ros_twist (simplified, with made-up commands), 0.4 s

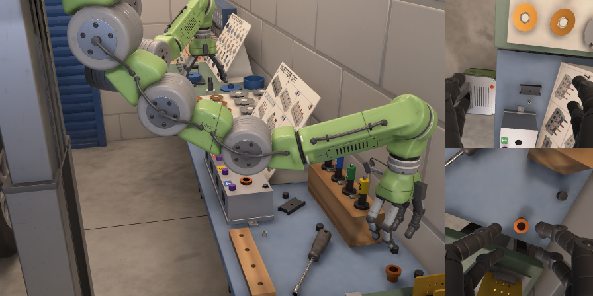R 619 -340 113, 0 0 -100, 91 41 0, 41, tips 19 -28 146, 18 28 146, -18 28 146, -18 -28 147. L 357 527 219, 0 0 -100, 100 9 0, 126, tips 18 74 147, 18 -74 147, -18 -74 147, -18 74 147. Base. Camera 131 -1096 682, 16 90 -41, 98 -18 -2

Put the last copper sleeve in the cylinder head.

right_twist: {linear: {x: 0.019, y: -0.021, z: -0.101}, angular: {x: 0.01, y: -0.01, z: -0.35}}
right_gripper: {position: 0.041}
right_thumb: {thumb_x: 0.000, thumb_y: 0.000, thumb_z: 0.000}
right_index: {index_x: 0.000, index_y: 0.000, index_z: 0.000}
right_middle: {middle_x: 0.000, middle_y: 0.000, middle_z: 0.000}
right_ring: {ring_x: 0.000, ring_y: 0.000, ring_z: 0.000}
left_twist: {linear: {x: 0.000, y: 0.000, z: 0.000}, angular: {x: 0.00, y: 0.00, z: 0.00}}
left_gripper: {position: 0.126}
left_thumb: {thumb_x: 0.000, thumb_y: 0.000, thumb_z: 0.000}
left_index: {index_x: 0.000, index_y: 0.000, index_z: 0.000}
left_middle: {middle_x: 0.000, middle_y: 0.000, middle_z: 0.000}
left_ring: {ring_x: 0.000, ring_y: 0.000, ring_z: 0.000}
cmd_vel: {linear: {x: 0.000, y: 0.000}, angular: {z: 0.000}}
